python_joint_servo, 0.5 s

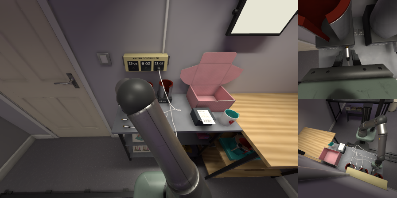R joints -50 35 -23 101 -11 21 43, 594 285 887, 51 0 -86, 0 -100 0, 26. Torso joints 453. Base. Head -1 43. Camera 16 149 1470, 73 -1 -68, -1 -100 0
arm.servo_j([-0.870, 0.611, -0.394, 1.756, -0.189, 0.370, 0.753])
arm.gripper.move(0.026)
torso.move(0.453)
base.move(0.000, 0.000, 0.000)
head.move(-0.015, 0.750)

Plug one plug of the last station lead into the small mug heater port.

arm.servo_j([-0.892, 0.605, -0.412, 1.778, -0.197, 0.351, 0.769])
arm.gripper.move(0.022)
base.move(0.000, 0.000, 0.001)
head.move(-0.017, 0.751)
